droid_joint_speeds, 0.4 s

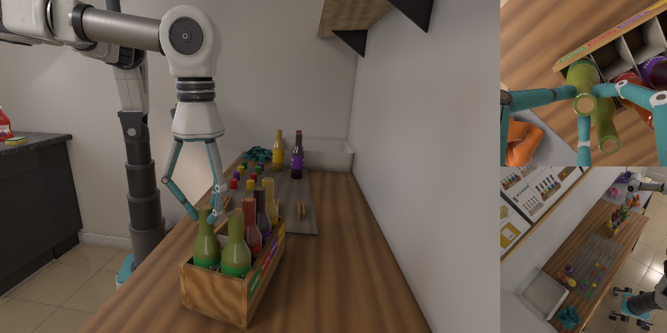R joints 77 105 -86 93 94 -80 -12, 290 -751 193, 2 2 -100, 100 0 2, 20, tips 0 -15 198, 15 9 199, -14 9 199. Torso joints 488. Base. Camera 301 -1200 427, 15 94 -30, 99 -15 1

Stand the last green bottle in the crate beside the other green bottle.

[0.00, 0.00, 0.00, 0.00, 0.00, 0.00, 0.00, 0.92, -0.003, -0.060, 0.023, 0.092, 0.052, 0.045, -0.087, 0.046, 0.042, 0.000, 0.000, 0.000, 0.000]
